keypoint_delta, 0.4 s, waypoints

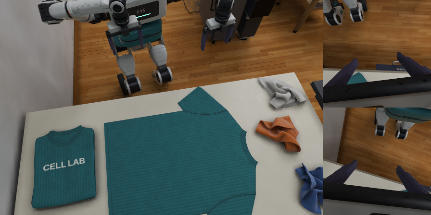R -182 859 777, 0 100 0, 94 0 35, 128. L 263 915 847, 0 100 0, 94 0 35, 128. Base. Camera 1871, -2 89 46, 100 2 0

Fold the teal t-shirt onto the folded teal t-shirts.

R494500496507500495496501486 L496499497497500490509500497
